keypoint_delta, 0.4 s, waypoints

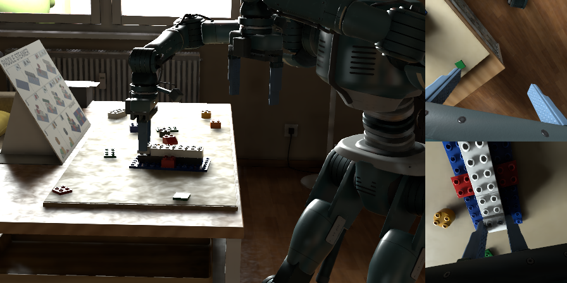R -159 458 1702, 0 100 0, -11 0 -99, 30. L 87 266 1394, 0 100 0, 61 0 -79, 110. Base. Camera 520, 1 25 97, 100 -2 0

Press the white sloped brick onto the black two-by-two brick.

R504503501496499469502500529 L500500500 B500500500
